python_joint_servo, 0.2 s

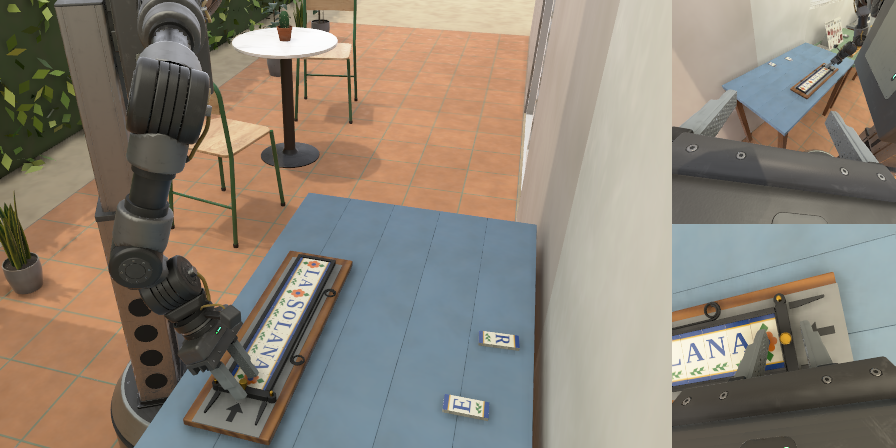R joints 7 91 -116 94 48 -17 -67, 117 -706 46, 46 -26 -85, -49 -87 0, 40. L joints 19 64 27 140 -64 41 -98, 340 257 495, 16 -93 -33, -98 -11 -17, 110. Torso joints 902. Camera 102 -1443 798, 19 83 -53, 97 -23 0
right.servo_j([0.128, 1.585, -2.027, 1.646, 0.833, -0.298, -1.174])
right.gripper.move(0.040)
left.servo_j([0.334, 1.112, 0.464, 2.446, -1.118, 0.715, -1.705])
left.gripper.move(0.110)
torso.move(0.902)

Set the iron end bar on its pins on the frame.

right.servo_j([0.127, 1.583, -2.028, 1.644, 0.835, -0.297, -1.173])
left.servo_j([0.334, 1.113, 0.462, 2.446, -1.118, 0.715, -1.706])
